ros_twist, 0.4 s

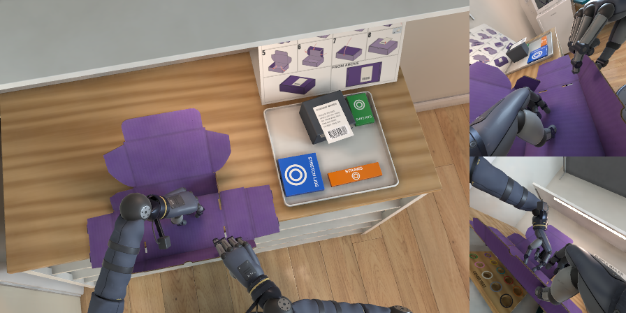R 430 23 867, 61 26 -75, 69 29 66, 26, tips 16 16 125, 15 70 125, 7 44 74, -10 40 66, -22 40 59. L 536 84 817, -15 -4 -99, -29 96 0, 14, tips 13 -27 123, 15 -68 125, 6 -43 73, -10 -41 64, -21 -40 59. Base. Camera 253 39 2115, 31 -9 -95, -25 -97 1

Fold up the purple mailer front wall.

right_twist: {linear: {x: 0.091, y: -0.013, z: 0.013}, angular: {x: -0.06, y: 0.21, z: -0.62}}
right_gripper: {position: 0.010}
right_thumb: {thumb_x: 0.000, thumb_y: 0.014, thumb_z: -0.004}
right_index: {index_x: 0.000, index_y: 0.000, index_z: 0.000}
right_middle: {middle_x: 0.000, middle_y: 0.000, middle_z: 0.000}
right_ring: {ring_x: 0.000, ring_y: 0.000, ring_z: 0.000}
right_little: {little_x: 0.000, little_y: 0.000, little_z: 0.000}
left_twist: {linear: {x: 0.000, y: 0.000, z: 0.000}, angular: {x: 0.00, y: 0.00, z: 0.00}}
left_gripper: {position: 0.017}
left_thumb: {thumb_x: 0.000, thumb_y: 0.000, thumb_z: 0.000}
left_index: {index_x: 0.000, index_y: 0.000, index_z: 0.000}
left_middle: {middle_x: 0.000, middle_y: 0.000, middle_z: 0.000}
left_ring: {ring_x: 0.000, ring_y: 0.000, ring_z: 0.000}
left_little: {little_x: 0.000, little_y: 0.000, little_z: 0.000}
cmd_vel: {linear: {x: 0.000, y: 0.000}, angular: {z: 0.000}}
